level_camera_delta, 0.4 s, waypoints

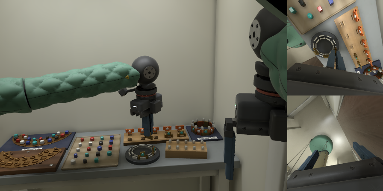R 180 238 332, 0 100 0, 97 0 -26, 110. L -5 366 771, 0 100 0, 62 0 78, 6. Base. Camera 1256, -2 30 95, 100 6 0

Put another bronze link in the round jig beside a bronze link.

R500500500500500500500 L499506499499490500494 B500500500
